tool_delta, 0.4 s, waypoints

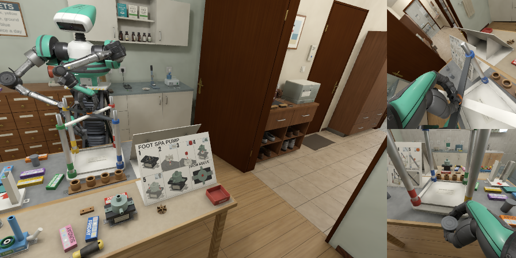R -698 675 1187, 55 82 17, 28 1 -96, 21, tips 15 26 124, 24 62 126, 6 63 125, -10 43 56, -22 42 51. L -531 415 999, 0 100 0, -92 0 -38, 22, tips 15 -28 124, 23 -65 125, 6 -64 125, -10 -40 64, -21 -40 57. Base. Camera 772, 4 44 90, 100 -8 0

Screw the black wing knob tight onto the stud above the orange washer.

R500500500500500500485t501514496i499492498m500494498r500500500l500500500 L502501499500500591485t503476492i499515495m499511496r500500495l500500497 B500500500
